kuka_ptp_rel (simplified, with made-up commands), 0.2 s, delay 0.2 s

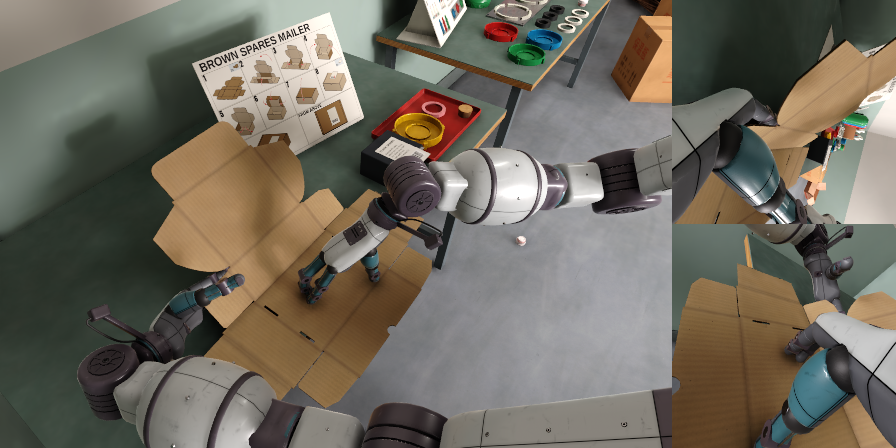R joints 38 23 -47 103 37 -62 -11, 594 59 802, 9 1 -100, 52 85 6, 119, tips 23 -10 153, 30 130 154, 6 129 154. L joints 47 13 12 48 78 -101 37, 730 209 881, -35 -91 23, -58 40 71, 119, tips 21 14 152, 29 -133 152, 5 -133 154. Torso joints 540. Base. Camera 296 481 1540, 41 -54 -74, -80 -60 0

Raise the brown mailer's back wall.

R: PTP_REL {A1 0.18, A2 -0.10, A3 0.01, A4 -0.18, A5 0.06, A6 -0.05, A7 -0.06}
R: GRIP(118.9)
R: SET_thumb({thumb_x -1.0, thumb_y -0.9, thumb_z -0.3})
R: SET_middle({middle_x -1.5, middle_y 1.4, middle_z 0.3})
L: PTP_REL {A1 -2.70, A2 0.41, A3 -0.53, A4 4.40, A5 2.60, A6 1.24, A7 -2.81}
L: SET_middle({middle_x 1.2, middle_y 0.7, middle_z 0.1})
